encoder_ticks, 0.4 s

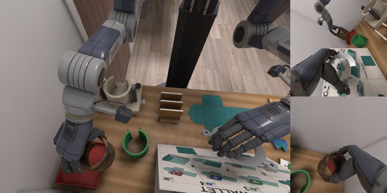R joints 4 27 -16 79 -5 -71 21, 591 -161 218, -1 0 -100, 99 -14 -1, 88, tips 14 -5 125, 24 98 125, 6 99 126, -10 43 56, -22 42 51. L joints -1 0 23 109 48 -81 -88, 448 194 251, 44 -2 -90, -41 88 -22, 96, tips 15 23 118, 21 -110 122, 4 -110 123, -13 -106 122, -27 -101 104. Torso joints 743. Base. Camera 605 14 640, -46 -19 -86, -35 94 -2
2091,2358,1871,2951,1990,1238,2282,88,14,-5,125,24,98,125,6,99,126,-10,43,56,-22,42,51,2034,2047,2310,3285,2593,1122,1049,96,15,23,118,21,-110,122,4,-110,123,-13,-106,122,-27,-101,104,743,0,0,2048

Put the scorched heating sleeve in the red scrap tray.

2137,2391,1904,2779,1982,1374,2284,74,16,17,127,21,82,126,6,91,126,-10,43,55,-22,42,51,2034,2045,2310,3288,2594,1122,1049,96,12,13,121,19,-96,126,4,-105,124,-10,-100,123,-28,-102,103,743,0,0,2048
